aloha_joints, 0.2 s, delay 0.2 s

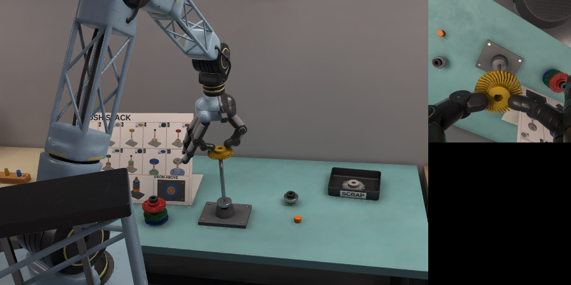R joints 50 24 13 110 -7 46 -125, 523 -387 246, 0 0 -100, -2 100 0, 25, tips 0 -27 158, 30 106 172, 0 21 160, -30 95 176. Torso joints 553. Camera -808 -191 975, 88 -12 -47, -18 -98 -8
[0.879, 0.425, 0.226, 1.921, -0.129, 0.808, -2.177, 0.16, 0.000, -0.027, 0.158, 0.030, 0.106, 0.172, 0.000, 0.021, 0.160, -0.030, 0.095, 0.176, 0.553]

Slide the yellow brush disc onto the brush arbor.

[0.875, 0.434, 0.224, 1.927, -0.132, 0.794, -2.171, 0.07, 0.000, -0.019, 0.155, 0.030, 0.109, 0.169, 0.000, 0.009, 0.154, -0.030, 0.095, 0.176, 0.553]
